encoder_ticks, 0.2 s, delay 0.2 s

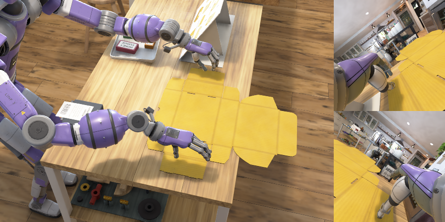R joints 88 30 -59 69 16 -40 51, 763 -189 55, 44 0 -90, 90 0 44, 96, tips 15 -12 123, 21 106 124, 4 106 125, -13 107 122. L joints 74 29 -26 71 29 -42 10, 744 258 57, 42 -3 -91, -90 8 -42, 20, tips 15 -29 124, 21 -65 125, 5 -64 125, -12 -65 121. Torso joints 370. Base. Camera 863 -976 1088, -16 67 -72, 97 24 1
3051,2392,1378,2830,2225,1587,2628,96,15,-12,123,21,106,124,4,106,125,-13,107,122,2885,2373,1756,2860,2377,1569,2165,20,15,-29,124,21,-65,125,5,-64,125,-12,-65,121,370,0,0,2048

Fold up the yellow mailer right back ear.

3051,2392,1378,2828,2226,1589,2628,96,15,-12,123,21,106,124,4,106,125,-13,107,122,2902,2319,1775,2806,2265,1587,2235,20,15,-30,124,20,-65,125,5,-64,125,-12,-64,122,370,0,0,2048
